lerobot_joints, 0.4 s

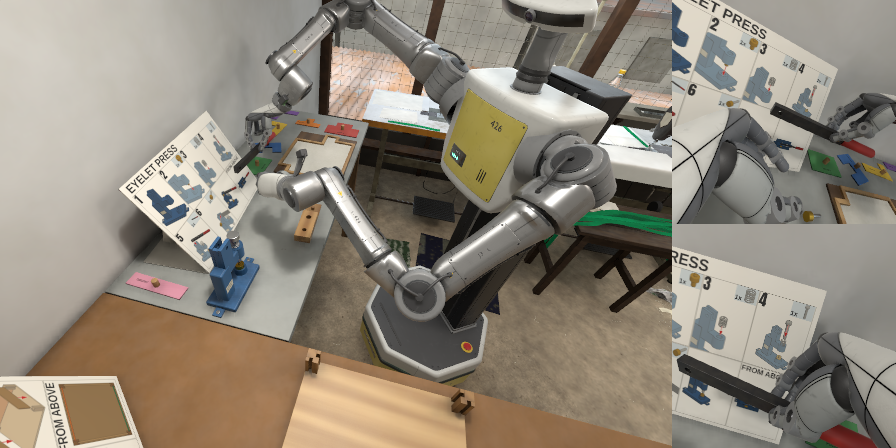R joints 106 82 -119 104 -115 39 -79, 649 -369 179, 19 29 -94, 83 -56 0, 6, tips 17 40 134, 25 63 135, 6 62 135, -11 47 61. L joints 50 15 -45 98 56 -52 73, 609 -204 169, -39 -79 -48, -92 37 14, 18, tips 15 -27 134, 17 -75 136, 7 -47 80, -11 -44 72. Torso joints 695. Base. Camera 720 559 712, -27 -67 -69, -95 31 7
{"right_j1.pos": 105.6, "right_j2.pos": 82.2, "right_j3.pos": -118.9, "right_j4.pos": 104.0, "right_j5.pos": -115.3, "right_j6.pos": 39.1, "right_j7.pos": -79.4, "right_grip.pos": 6, "right_thumb_x.pos": 16.8, "right_thumb_y.pos": 40.1, "right_thumb_z.pos": 134.2, "right_index_x.pos": 25.1, "right_index_y.pos": 62.9, "right_index_z.pos": 135.2, "right_middle_x.pos": 5.8, "right_middle_y.pos": 62.5, "right_middle_z.pos": 135.1, "right_ring_x.pos": -10.7, "right_ring_y.pos": 46.5, "right_ring_z.pos": 60.5, "left_j1.pos": 49.7, "left_j2.pos": 14.8, "left_j3.pos": -45.4, "left_j4.pos": 98.2, "left_j5.pos": 55.6, "left_j6.pos": -51.6, "left_j7.pos": 73.5, "left_grip.pos": 17, "left_thumb_x.pos": 14.6, "left_thumb_y.pos": -26.7, "left_thumb_z.pos": 134.2, "left_index_x.pos": 16.6, "left_index_y.pos": -74.9, "left_index_z.pos": 135.5, "left_middle_x.pos": 7.0, "left_middle_y.pos": -46.7, "left_middle_z.pos": 80.1, "left_ring_x.pos": -10.7, "left_ring_y.pos": -43.6, "left_ring_z.pos": 71.6, "t1.pos": 695.1, "forward.pos": 0.0, "left.pos": 0.0, "turn_left.pos": 0.0}

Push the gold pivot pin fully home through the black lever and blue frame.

{"right_j1.pos": 105.7, "right_j2.pos": 82.2, "right_j3.pos": -118.7, "right_j4.pos": 104.5, "right_j5.pos": -116.4, "right_j6.pos": 39.9, "right_j7.pos": -78.0, "right_grip.pos": 0, "right_thumb_x.pos": 17.8, "right_thumb_y.pos": 64.1, "right_thumb_z.pos": 124.2, "right_index_x.pos": 23.1, "right_index_y.pos": 50.5, "right_index_z.pos": 130.3, "right_middle_x.pos": 5.5, "right_middle_y.pos": 50.8, "right_middle_z.pos": 129.2, "right_ring_x.pos": -10.7, "right_ring_y.pos": 45.8, "right_ring_z.pos": 60.9, "left_j1.pos": 52.4, "left_j2.pos": 6.9, "left_j3.pos": -58.6, "left_j4.pos": 93.1, "left_j5.pos": 33.4, "left_j6.pos": -53.6, "left_j7.pos": 80.6, "left_grip.pos": 17, "left_thumb_x.pos": 14.8, "left_thumb_y.pos": -26.2, "left_thumb_z.pos": 134.6, "left_index_x.pos": 16.5, "left_index_y.pos": -75.1, "left_index_z.pos": 135.6, "left_middle_x.pos": 6.9, "left_middle_y.pos": -47.5, "left_middle_z.pos": 79.9, "left_ring_x.pos": -10.8, "left_ring_y.pos": -43.6, "left_ring_z.pos": 71.7, "t1.pos": 695.9, "forward.pos": 0.0, "left.pos": -0.1, "turn_left.pos": 0.0}
